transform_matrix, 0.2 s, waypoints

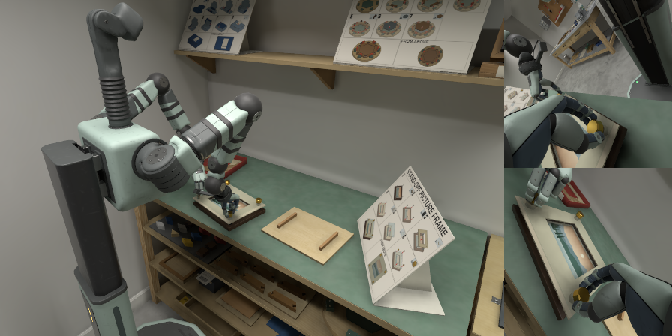R 364 -102 929, 0 1 -100, 96 29 0, 19, tips 12 22 104, 20 54 105, 6 54 105, -8 36 47. L 370 114 931, 0 1 -100, 38 93 1, 19, tips 13 -23 104, 20 -54 105, 6 -55 105, -8 -36 47. Base. Camera -277 -909 1617, 62 65 -43, 72 -69 -1
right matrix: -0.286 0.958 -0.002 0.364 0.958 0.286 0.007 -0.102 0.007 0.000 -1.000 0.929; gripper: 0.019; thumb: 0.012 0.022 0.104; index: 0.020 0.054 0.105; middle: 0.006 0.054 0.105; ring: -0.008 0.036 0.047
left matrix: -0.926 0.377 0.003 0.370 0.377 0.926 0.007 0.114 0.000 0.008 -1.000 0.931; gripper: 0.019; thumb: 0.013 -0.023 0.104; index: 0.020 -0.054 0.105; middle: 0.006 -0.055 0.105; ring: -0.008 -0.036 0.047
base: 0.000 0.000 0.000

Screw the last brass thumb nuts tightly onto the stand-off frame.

right matrix: -0.098 0.995 -0.003 0.364 0.995 0.098 -0.002 -0.101 -0.001 -0.003 -1.000 0.928; gripper: 0.004; thumb: 0.015 0.032 0.102; index: 0.019 0.047 0.104; middle: 0.005 0.051 0.104
left matrix: -0.837 0.547 0.004 0.371 0.547 0.837 0.006 0.114 0.000 0.007 -1.000 0.930; gripper: 0.004; thumb: 0.011 -0.040 0.099; index: 0.018 -0.045 0.102; middle: 0.006 -0.048 0.103
